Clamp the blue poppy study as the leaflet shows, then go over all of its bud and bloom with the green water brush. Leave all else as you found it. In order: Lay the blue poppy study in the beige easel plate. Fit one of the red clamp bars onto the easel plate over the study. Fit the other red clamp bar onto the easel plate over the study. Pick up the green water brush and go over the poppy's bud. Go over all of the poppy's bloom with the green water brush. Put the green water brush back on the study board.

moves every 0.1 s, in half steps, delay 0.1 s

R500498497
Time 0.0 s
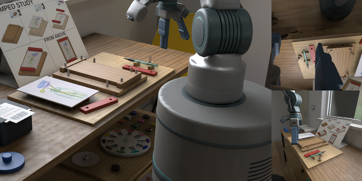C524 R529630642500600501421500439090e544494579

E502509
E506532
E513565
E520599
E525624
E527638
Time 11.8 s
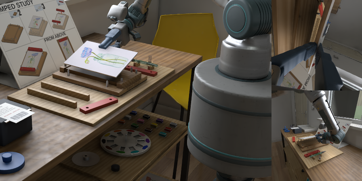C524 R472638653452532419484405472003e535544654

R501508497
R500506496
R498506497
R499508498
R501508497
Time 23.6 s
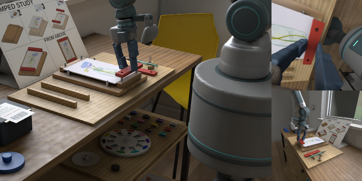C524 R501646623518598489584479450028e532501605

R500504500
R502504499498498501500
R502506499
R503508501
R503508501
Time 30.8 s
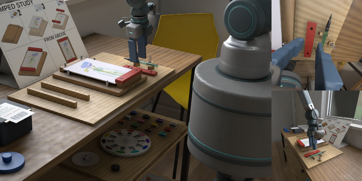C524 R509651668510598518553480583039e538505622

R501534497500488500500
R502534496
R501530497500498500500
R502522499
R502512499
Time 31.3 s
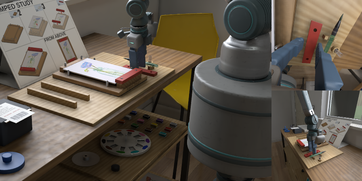C524 R509660668509598518546480586039e534511626

R502504499
hold
hold
R502496499500500500492
hold
hold
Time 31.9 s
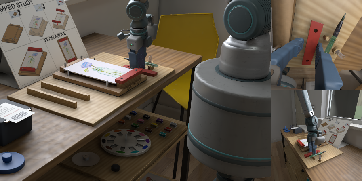C524 R509661668509598518546480586039e533512627

hold
R500498500500500500469
hold
hold
hold
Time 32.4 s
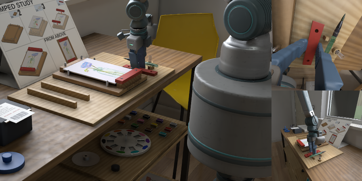C524 R509661668509598518546480586028e533512627

hold
hold
R502474499
R501446497
R498422496501504502500
R491414496500510500500
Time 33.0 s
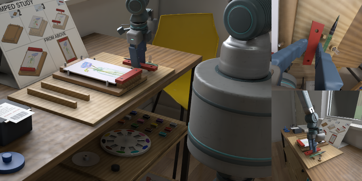C524 R509654668509598518546480586027e535509624

R478432494499518498500
R467460491499526498500
R456482490500534500500
R453494489500536500500
R452498488500538500500
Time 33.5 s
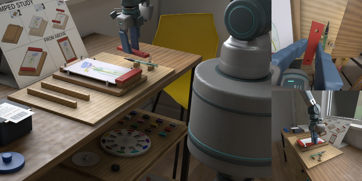C524 R500642666513598516564480574027e537503617

R451498488500538500500
R451498488500538500500
R453498488500538500500
R452498489500538500500
R452498488500538500500
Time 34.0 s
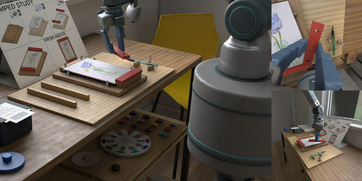C524 R487642663518598510586479547027e529509617

R451496487500538500500
R453496489499538502500
R451498488499538502500
R451498488500538502500
R451498487500538500500
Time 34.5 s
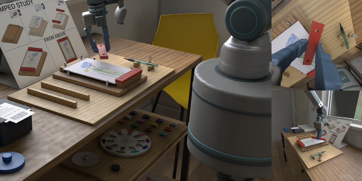C524 R473642660520598502597479513027e521516618

R451496489500538500500
R452498489500538502500
R451498488500540502500
R452496489500538502500
R453498489500538500500
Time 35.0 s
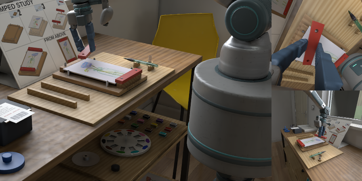C524 R459642657520598495595479478027e515524619

R456500489501534502500
R461504490501530502500
R473510492501522502500
R482518495500516500500
R492518497
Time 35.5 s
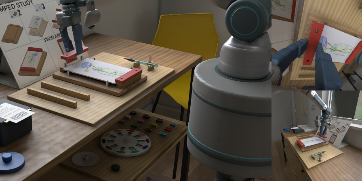C524 R449644654518598490586480453027e509532619

R497510499499504503500
R502502499
hold
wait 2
R503498501
R503500501
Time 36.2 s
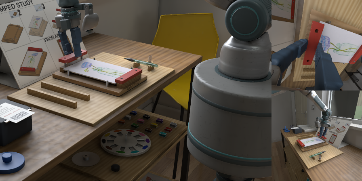C524 R448646654517598489585480451027e508534620

R503502501499500498500
R505502501
R505504501
R504506500
R502508499
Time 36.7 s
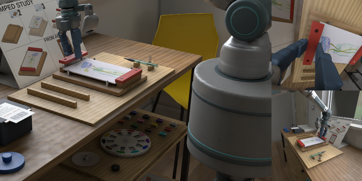C524 R448648655517598489585479451027e508536620

R502508499
R503508501
R503508501
R503508501
R503510501
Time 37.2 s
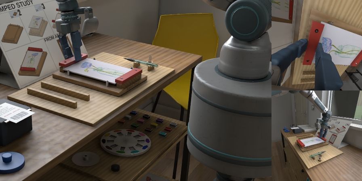C524 R448651655517598489585479451027e507537621

R503510501
R503514501
R503518501
R503522501
R503526501503500501500
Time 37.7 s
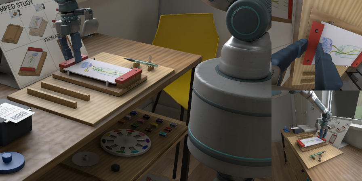C524 R448652654518598488585479451027e506539621

R503532501
R500498500500500500500
R503498501
hold
hold
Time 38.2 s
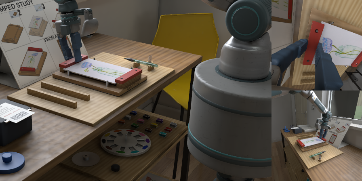C524 R448652654518598488584479451027e506539621

hold
hold
R504496502503500501500
R504494502
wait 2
R504494502503500501510
R504494502503500501505
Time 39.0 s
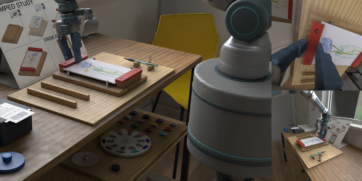C524 R448652654518598489585479451027e507538621

hold
hold
R502496499500500500505
R503492498
R503484498500500500506
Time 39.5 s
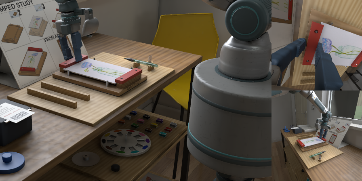C524 R448651655518598489584479451033e507538621

R505474497
R511466498501504502500
R517464502502510503500
R527470507502518503500
R537484510502526503500
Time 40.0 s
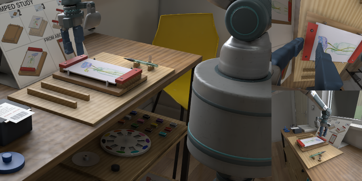C524 R451644655516598489582481446039e510532620

R542494512502530506496
R548498514503534508500
R551496514505536506495
R551496515506538506500
R551498515504538504500
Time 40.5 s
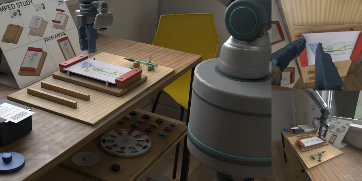C524 R462643658507599489563487424034e518522622

R552498515505536504500
R552498515507536504496
R553496516507536504500
R552496516507536503500
R552496516507536503500
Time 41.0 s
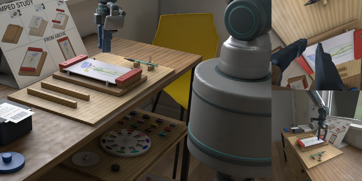C524 R476643663500600493534494406030e528514623

R552498515508536502496
R552498515508538502500
R552498515508538501500
R553498515508536501500
R552496516508536500496
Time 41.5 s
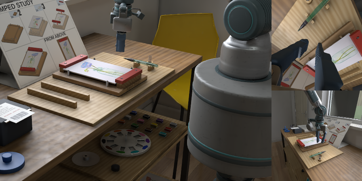C524 R489643667496600501499501400026e536507623

R553496516508536500500
R552498517508536499500
R553498515508538497500
R551500514505536497497
R544504513506530498500
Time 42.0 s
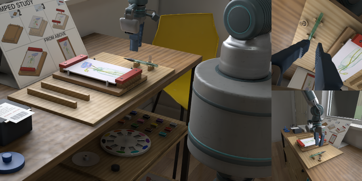C524 R503643672498600508466507406019e542504623

R534512510506524498500
R524522504504516498500
R513524503502508499500
R507516501502504499500
R504506500
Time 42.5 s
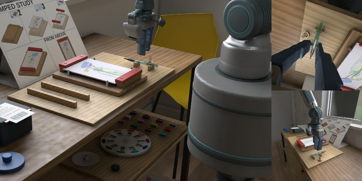C524 R510648674501599511451510413019e543505626

hold
hold
R502498499
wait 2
R501516497
R501534497500502500500
R501544497
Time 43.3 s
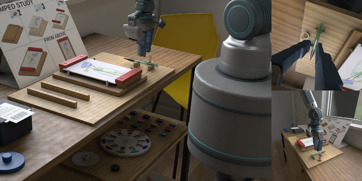C524 R510650674501599512451511414019e542506627

R502542499
R502534499501500502500
R502524499
R502514499
R502508499
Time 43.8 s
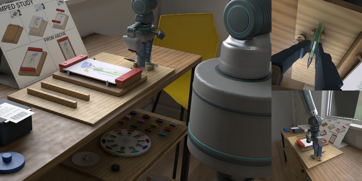C524 R510661674501599512450510414019e538512632

hold
hold
hold
R499498498500500500481
hold
R502498499
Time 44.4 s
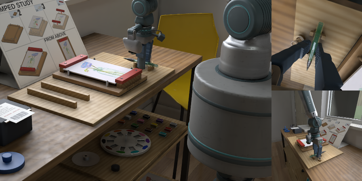C524 R510662674501599512450510414019e538513632

hold
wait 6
R499498498
hold
R501498497
hold
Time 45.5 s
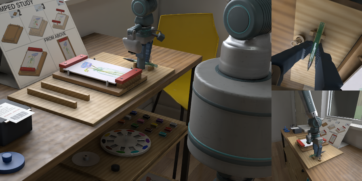C524 R510662674501599512450510414012e537513632

hold
R501472497
R500446496
R497426490499500498500
R492424482496500493500
R475438461489500485500
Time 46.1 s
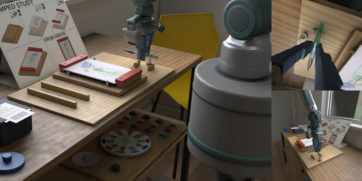C524 R509651673502599511450511414012e541507628

R460456438484500479500
R448466422481500474500
R443468413477500472500
R441470409476502470500
R441472409475502468500
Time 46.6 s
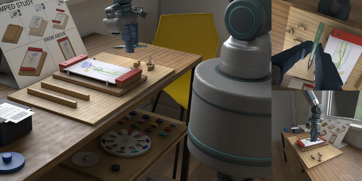C524 R497640654523597496452507413012e534506618

R442480407475502468500
R442490407475504468500
R445500412476504470500
R449504421478504474500
R462504439483502480500
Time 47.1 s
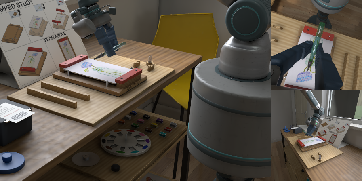C524 R481637630548584475451502413012e516519613

R475502457487502486500
R488500475493502492500
R495500487496502498500
hold
hold
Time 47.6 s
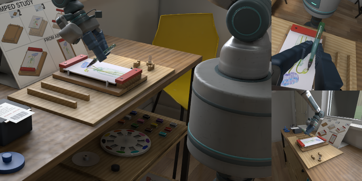C524 R475638622556577468450500413012e507529611

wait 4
R504498500
hold
R503498501
hold
hold
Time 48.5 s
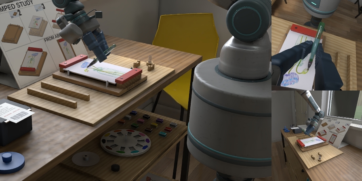C524 R475638622555577468450500413012e507529611

R503508498
R503518498497500499500
R504516500
R503508501500500500500
hold
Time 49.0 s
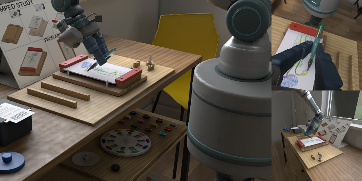C524 R476641622556576467450499413012e506531612

R503500498
hold
hold
hold
R501498502
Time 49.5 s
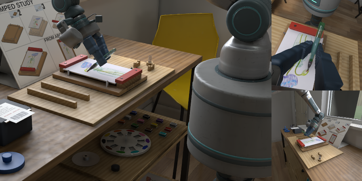C524 R476641622556577468450500413012e506531612

R498498504
R497500506
R496500509
R497498511
R499498514
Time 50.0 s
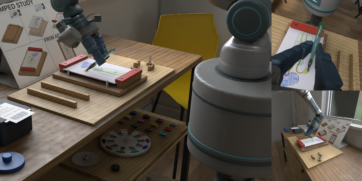C524 R474641624556577468450500413012e506532612

R502498515
R505498513500500500500
R508498509
R508498507
R508498502
